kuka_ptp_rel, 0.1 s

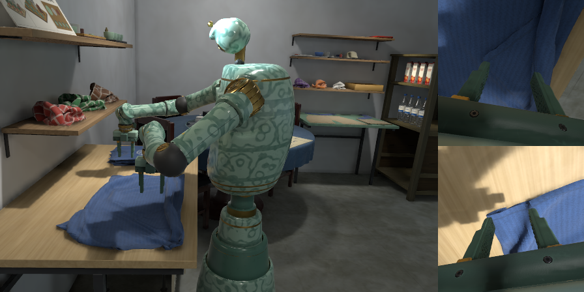R joints 63 38 -64 71 98 -104 -30, 549 -300 909, 1 1 -100, -100 0 -1, 50. L joints 57 40 -77 121 97 -115 25, 353 145 918, 1 0 -100, -100 -1 -1, 60. Torso joints 392. Base. Camera 173 1282 1397, -5 -96 -26, -100 4 5

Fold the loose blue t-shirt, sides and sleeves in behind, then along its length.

L: PTP_REL {A1 -1.95, A2 -0.30, A3 0.03, A4 -1.94, A5 -2.99, A6 2.07, A7 -2.48}
L: GRIP(41.0)
